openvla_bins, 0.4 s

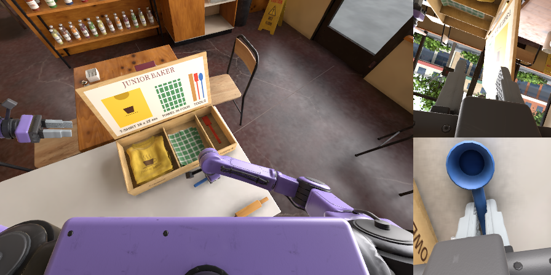R 13 187 766, 0 49 87, 52 74 -42, 13. L -525 -33 607, 81 -2 58, -44 -68 59, 40. Base. Head 0 60. Camera 776, 0 -50 -87

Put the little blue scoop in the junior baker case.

129 119 111 128 126 124 23 128 128 128 128 128 128 109 128 128 128 128 128
